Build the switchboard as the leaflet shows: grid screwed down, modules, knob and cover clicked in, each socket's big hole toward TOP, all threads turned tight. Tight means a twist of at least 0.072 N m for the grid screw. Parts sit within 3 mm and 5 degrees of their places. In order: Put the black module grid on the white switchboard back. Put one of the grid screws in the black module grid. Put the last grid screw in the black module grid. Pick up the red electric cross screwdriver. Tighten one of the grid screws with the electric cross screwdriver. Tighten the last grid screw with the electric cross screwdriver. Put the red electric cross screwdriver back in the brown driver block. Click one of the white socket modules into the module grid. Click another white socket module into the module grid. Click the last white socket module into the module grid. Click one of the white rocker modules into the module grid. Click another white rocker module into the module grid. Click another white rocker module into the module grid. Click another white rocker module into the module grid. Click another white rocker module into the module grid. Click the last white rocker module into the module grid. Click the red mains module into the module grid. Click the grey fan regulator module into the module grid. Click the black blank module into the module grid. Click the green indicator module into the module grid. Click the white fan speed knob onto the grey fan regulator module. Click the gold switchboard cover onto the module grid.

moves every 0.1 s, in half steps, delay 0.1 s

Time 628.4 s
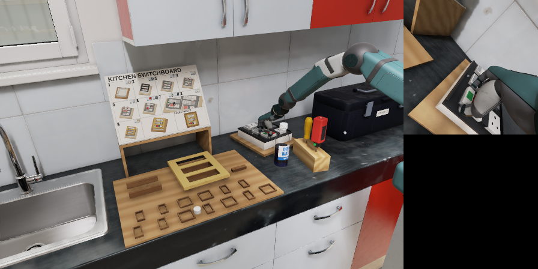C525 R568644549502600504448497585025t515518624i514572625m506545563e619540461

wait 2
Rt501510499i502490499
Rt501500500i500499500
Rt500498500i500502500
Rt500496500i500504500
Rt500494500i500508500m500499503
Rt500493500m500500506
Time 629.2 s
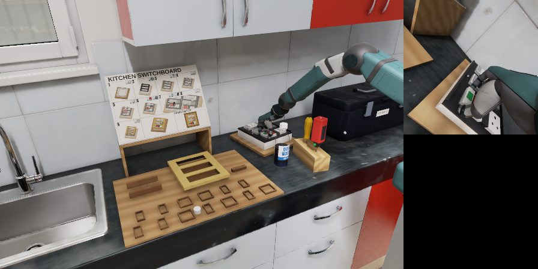C525 R568644549502600504448497585028t515516624i514575625m506545563e619541461

Rm500499507
Rt501493500m500500506
Ri501500500m500500505
hold
R501504498m500500502
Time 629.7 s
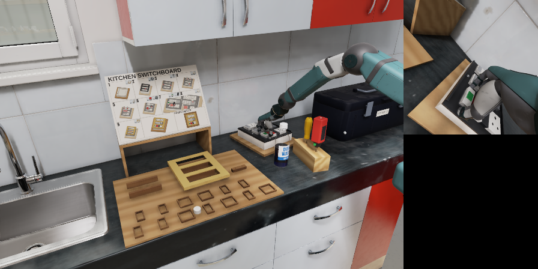C525 R568644549502600504448497586035t515512624i515581625m506544572e619541461

R501500498t501495501
R501488498500500500500
R501470498t501499500
R505460493497500498500t500504500
R512468479490500493500t500505500
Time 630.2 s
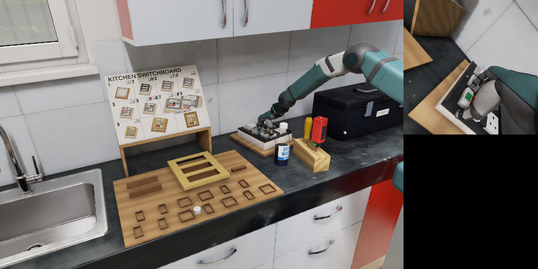C525 R568641549502600504448498585040t516507625i515581625m506544574e620539460

R518480471486500493500t499504500
R519490469484500491500
R514496476486500493500
R506506487
R502516497
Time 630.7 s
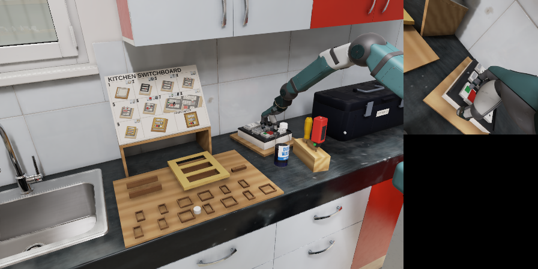C525 R572637542508599493448510585035t515512625i515581625m506544574e621534458

R500524500
R501530498
R501536498
R504536498i499502501
R504528498i500504501
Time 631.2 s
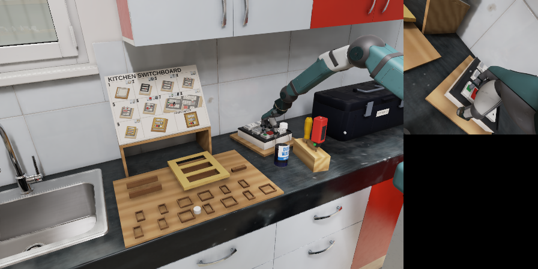C525 R572640542508600494448509585034t515512624i515578625m506544574e621535459

hold
Ri500506501
hold
R505514496i500507502
R505492496i500508502
